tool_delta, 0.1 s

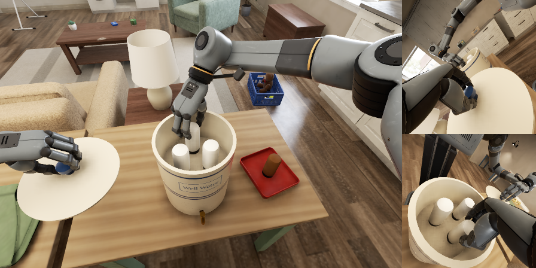R -25 410 377, 1 100 0, -63 0 -78, 38, tips 17 18 124, 26 73 125, 6 74 124, -14 43 56. L -314 389 237, 26 95 17, -91 30 -28, 25, tips 17 -26 123, 25 -67 125, 6 -67 124, -14 -62 121. Camera 679, 0 76 66, 100 0 0

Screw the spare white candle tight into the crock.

R500501500499499508485t501515498i499493499m500493498r500500500 L500500498500500500485t503475492i498521492m500512495r500500500
